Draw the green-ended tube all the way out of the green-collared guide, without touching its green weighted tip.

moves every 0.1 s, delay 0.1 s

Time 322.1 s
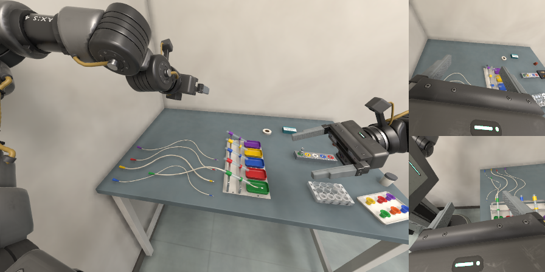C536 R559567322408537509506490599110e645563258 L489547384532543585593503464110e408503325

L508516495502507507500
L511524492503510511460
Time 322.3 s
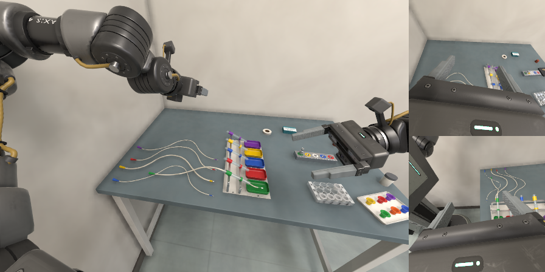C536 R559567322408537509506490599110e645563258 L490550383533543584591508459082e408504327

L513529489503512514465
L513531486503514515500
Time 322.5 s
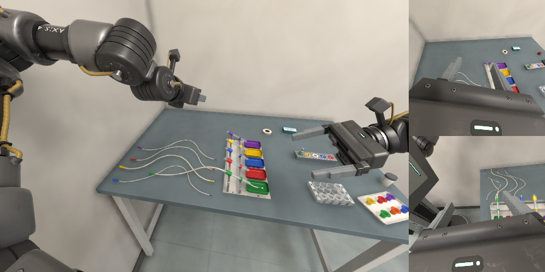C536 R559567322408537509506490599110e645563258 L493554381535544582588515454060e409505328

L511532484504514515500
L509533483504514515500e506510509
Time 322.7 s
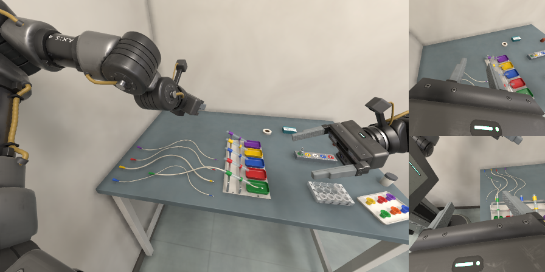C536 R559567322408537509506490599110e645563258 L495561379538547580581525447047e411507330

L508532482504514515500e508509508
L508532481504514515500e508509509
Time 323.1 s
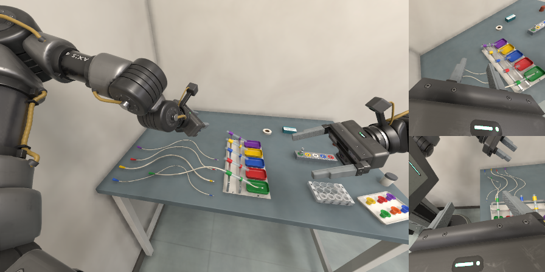C536 R559567322408537509506490599110e645563258 L498573371543550575562544435047e414511333

L504533481503514515500
L504532480504514515500
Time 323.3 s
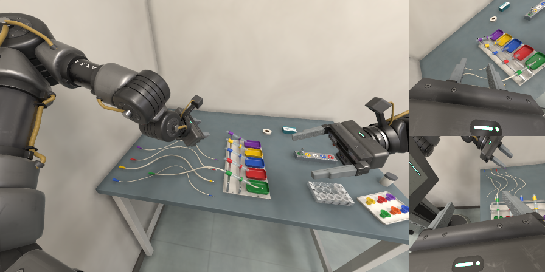C536 R559567322408537509506490599110e645563258 L500582367545554571547553430047e417514337

L503532481504514515500
L503533480504514516500
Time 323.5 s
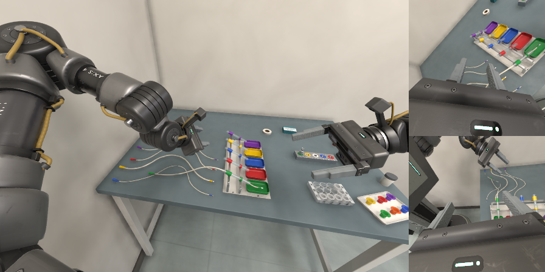C536 R559567322408537509506490599110e645563258 L500587364545556569537558428047e419516338

L503534481503514515500e518512509
L504534482503514515500
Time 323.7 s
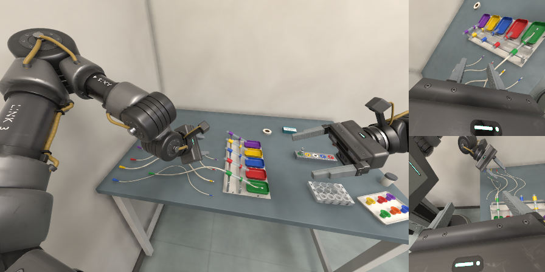C536 R559567322408537509506490599110e645563258 L501593360546559566523564427047e422519340

L503532484503513514500
L502531485503512514500
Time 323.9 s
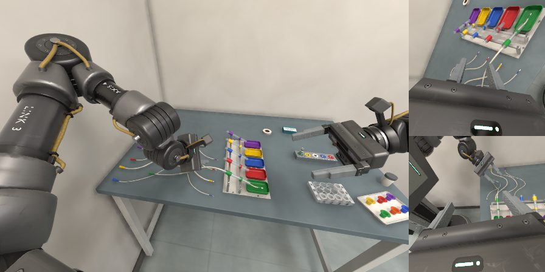C536 R559567322408537509506490599110e645563258 L501600356546563563510567426047e426521342

L502524489503510511500
L502517492502507508500
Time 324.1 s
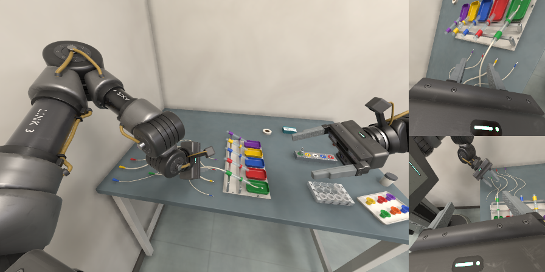C536 R559567322408537509506490599110e645563258 L502606354545565561498569428047e430524344

L501510496501504505500
hold
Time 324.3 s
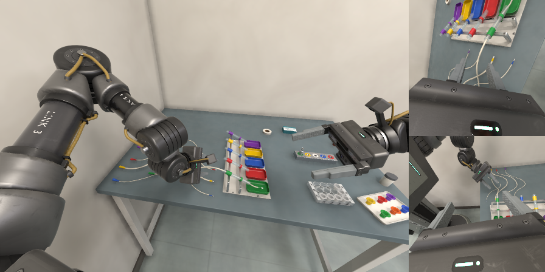C536 R559567322408537509506490599110e645563258 L502609352544567560490570429047e433527345

hold
L500500500
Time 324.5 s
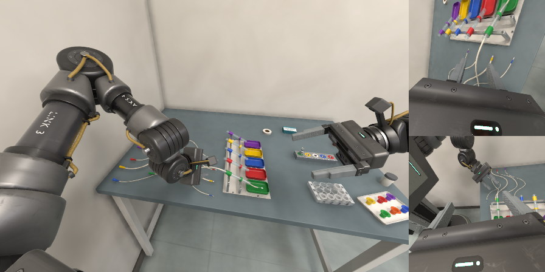C536 R559567322408537509506490599110e645563258 L502610352544567560490570429047e434527345

hold
L501501501
L504506505
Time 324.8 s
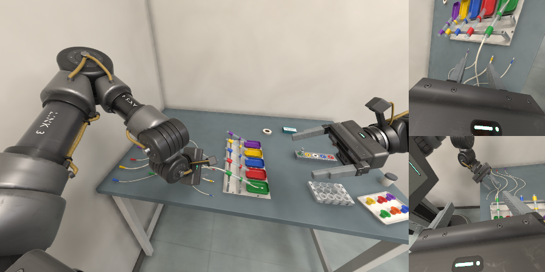C536 R559567322408537509506490599110e645563258 L502610352544567560490570429047e434527345

L508512510
L512518515
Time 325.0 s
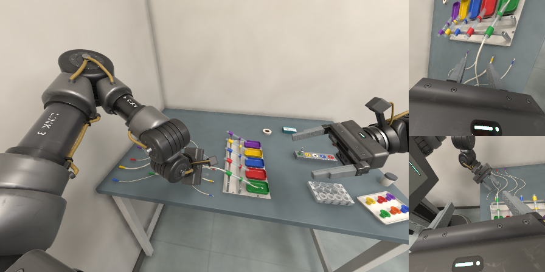C536 R559567322408537509506490599110e645563258 L504612354544567560490570429047e433531346

L514520517
L512518515
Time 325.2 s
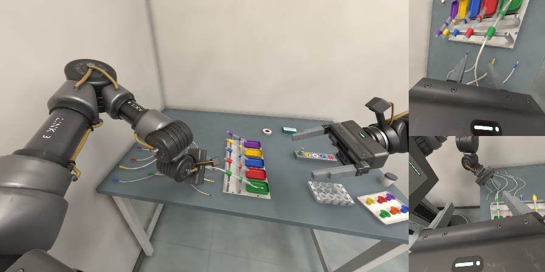C536 R559567322408537509506490599110e645563258 L506615357543567560490570429047e433533347

L508512511
L504505506
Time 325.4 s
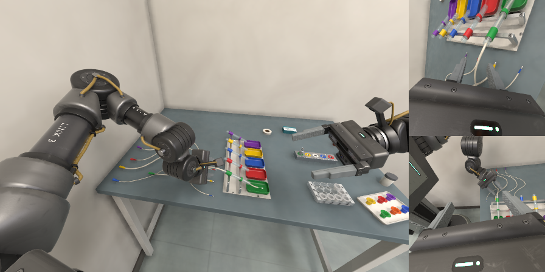C536 R559567322408537509506490599110e645563258 L509619360543568560490569429047e431541348

hold
hold
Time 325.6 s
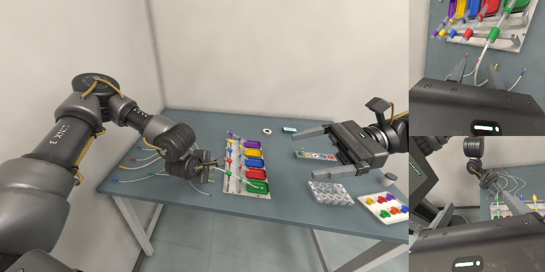C536 R559567322408537509506490599110e645563258 L509619361544567560490570429047e431541349

L500500499500500500460
L500501499500500500460
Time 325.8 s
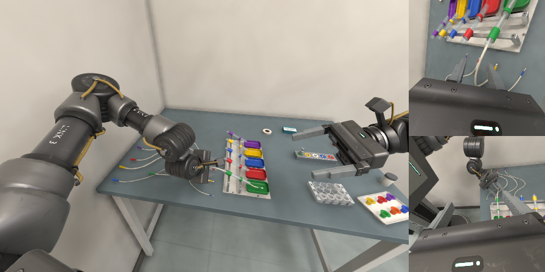C536 R559567322408537509506490599110e645563258 L509619361544567560490570429047e431542349

L500500500500500500460
L500500500
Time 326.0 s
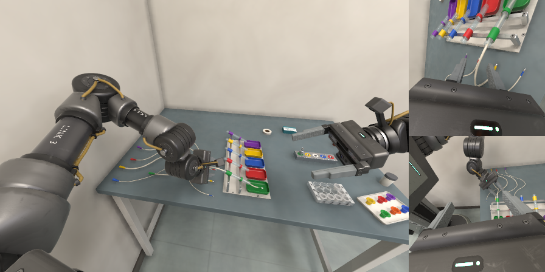C536 R559567322408537509506490599110e645563258 L509619361544567560490570429039e431542349

L500500500500500500468
hold
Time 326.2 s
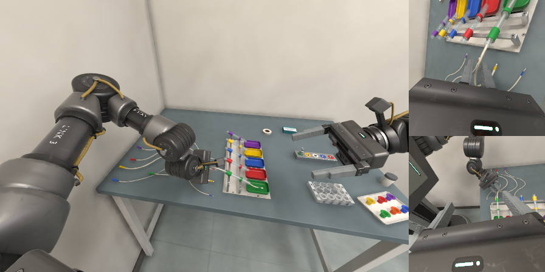C536 R559567322408537509506490599110e645563258 L509619361544567560490570429004e431542349

hold
hold
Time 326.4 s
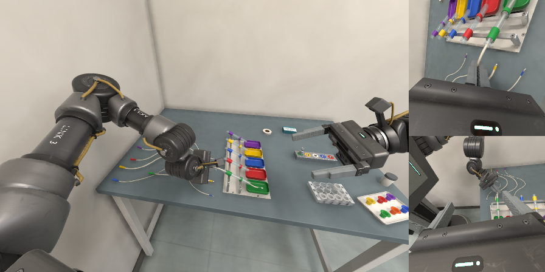C536 R559567322408537509506490599110e645563258 L509619361544567560490570429003e431542349

hold
hold
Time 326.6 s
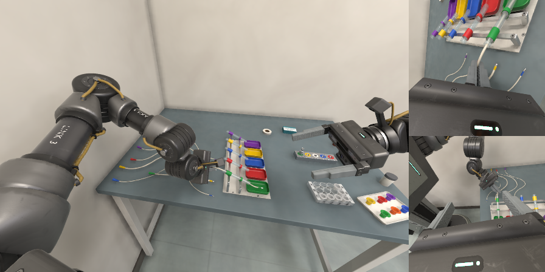C536 R559567322408537509506490599110e645563258 L509620361544567560490570429003e431542349

L496495501500499500500
L491491502500498500500
L485485504501496501500e498478495
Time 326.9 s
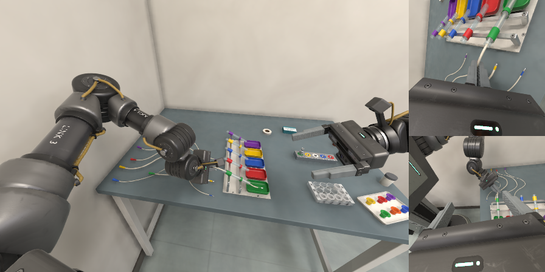C536 R559567322408537509506490599110e645563258 L509619361543567560490569429003e431541348

L481480506501494502500
L477474508501493503500
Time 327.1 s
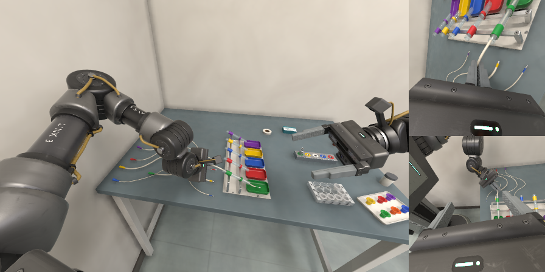C536 R559567322408537509506490599110e645563258 L505615362541567562492570429003e430535347

L475471509501492503500
L474469510502492503500
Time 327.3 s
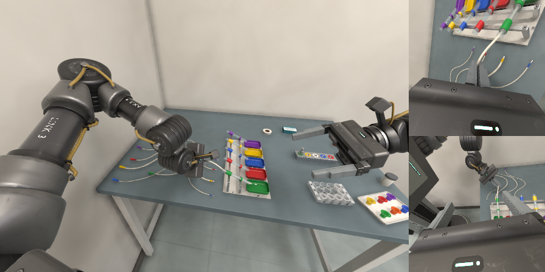C536 R559567322408537509506490599110e645563258 L500610363537568564494570429003e428528345

L474468510502492503500
L475468511501492503500
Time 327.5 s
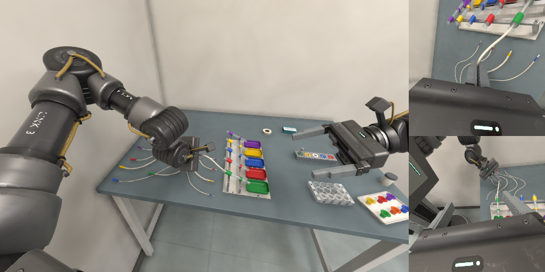C536 R559567322408537509506490599110e645563258 L496605365533568566496571429003e427525344

L476468511501492503500e487471484
L477468511501492503500e489465480
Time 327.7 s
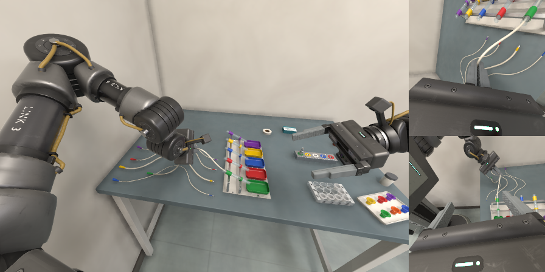C536 R559567322408537509506490599110e645563258 L491599367528568568498571430003e424520341

L477467511501493503500e489465478
L478467511501493503500e487472480
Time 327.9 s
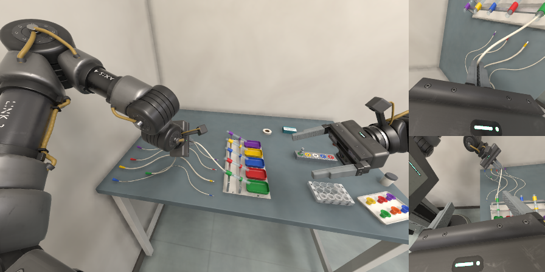C536 R559567322408537509506490599110e645563258 L487593369523568570501572430003e422513337

L479467511502493503500e486479483
L480468512502493502500e487483484
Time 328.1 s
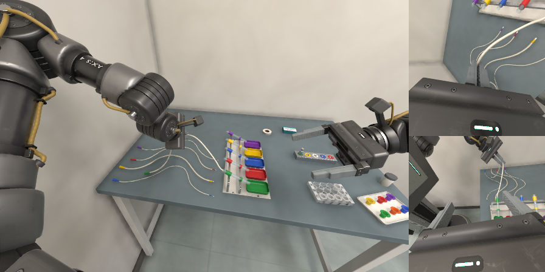C536 R559567322408537509506490599110e645563258 L482586371519567571503572431003e419508333

L482469511501493502500e489484484
L486475509501494502500e493484485
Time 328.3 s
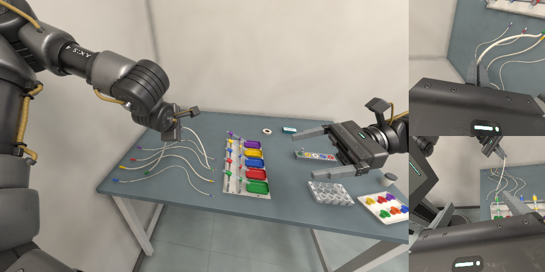C536 R559567322408537509506490599110e645563258 L478580374514567573505573432003e416504330

L490481506e498483484
L495490503500498501500
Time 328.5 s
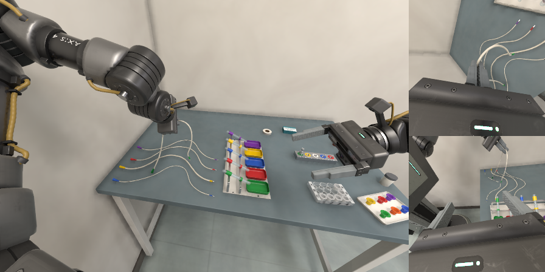C536 R559567322408537509506490599110e645563258 L475574375510567574507574433003e414501327

hold
L500500500500500500500
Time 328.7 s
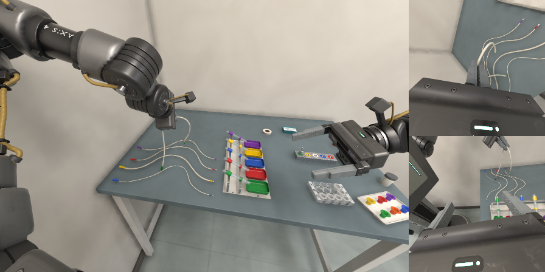C536 R559567322408537509506490599110e645563258 L474572376508567574507574433003e414498324

hold
hold
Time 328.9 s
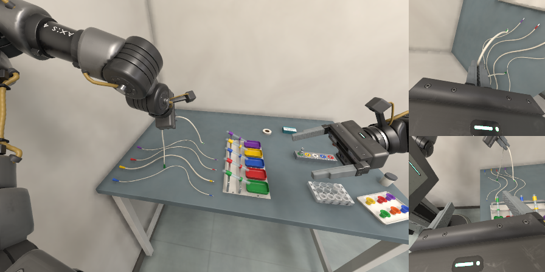C536 R559567322408537509506490599110e645563258 L474572376508567574507574433003e414498324

L500500500
hold
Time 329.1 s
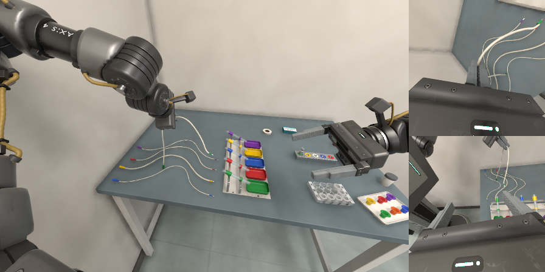C536 R559567322408537509506490599110e645563258 L474572376509567574507574433003e414498324

hold
hold
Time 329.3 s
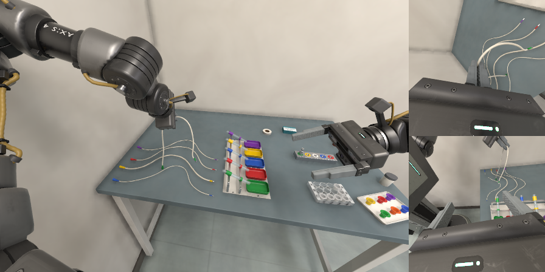C536 R559567322408537509506490599110e645563258 L474572376509567574507574433003e414498324

L500499506
L500497514
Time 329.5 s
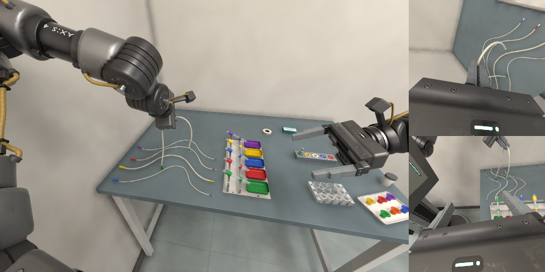C536 R559567322408537509506490599110e645563258 L474572376509567574507574433003e414498324

L499494526501500500500
L498493535502501500500
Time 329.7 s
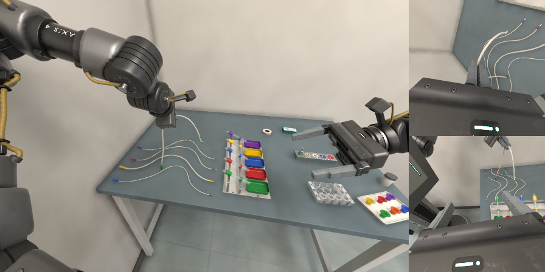C536 R559567322408537509506490599110e645563258 L474571380509567574507574433003e413500325

L498493544
L498495550502501500500
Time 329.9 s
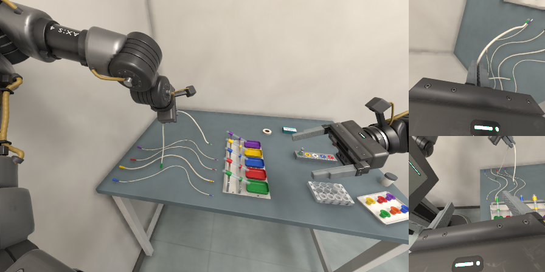C536 R559567322408537509506490599110e645563258 L473570388509566575507574434003e411503327

L498502554502501500500e496526517
L498512553503502500500
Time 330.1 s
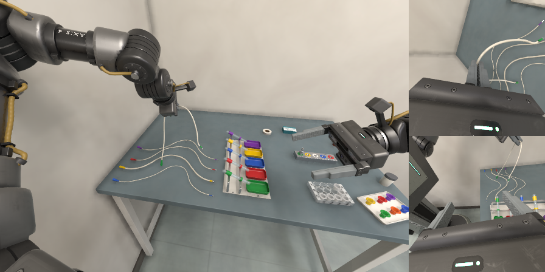C536 R559567322408537509506490599110e645563258 L473569395509566575506575434003e411505328

L499524549
L502532544503501500500
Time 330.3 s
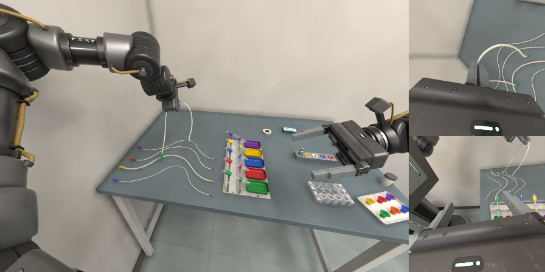C536 R559567322408537509506490599110e645563258 L473571406510565576506575435003e411511332

L504537539503501500500
L506541535
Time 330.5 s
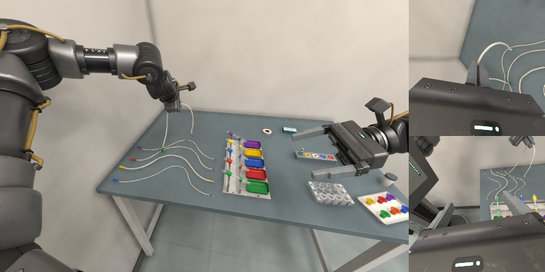C536 R559567322408537509506490599110e645563258 L473577415510564576505576436003e413516336

L507545532502502499500e509539518
L507547531502502499500e510542518
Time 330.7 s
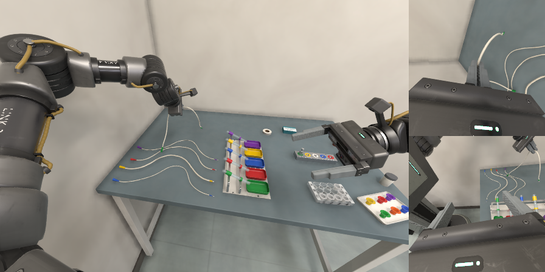C536 R559567322408537509506490599110e645563258 L474585422510563577505577437003e415522340

L507548530503501500500
L508547529503501500500
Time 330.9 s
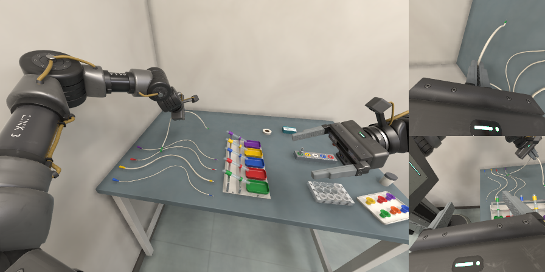C536 R559567322408537509506490599110e645563258 L475596430512562578504578438003e418534345

L509547527
L509544526502502500500
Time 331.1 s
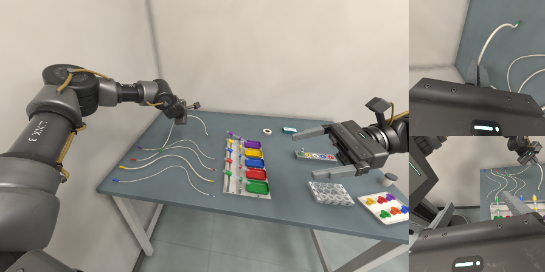C536 R559567322408537509506490599110e645563258 L477606436512560579504579439003e423541347

L509540525
L508537524502502499500e519537506
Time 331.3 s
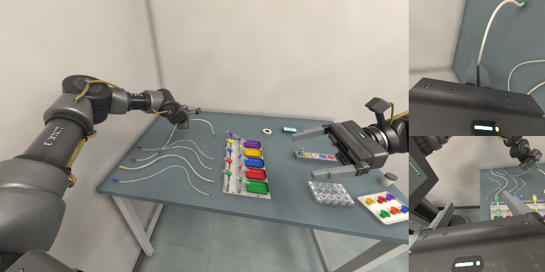C536 R559567322408537509506490599110e645563258 L478612440512560579503579439003e425544348

L507531522502501499500e519535505
L505527520
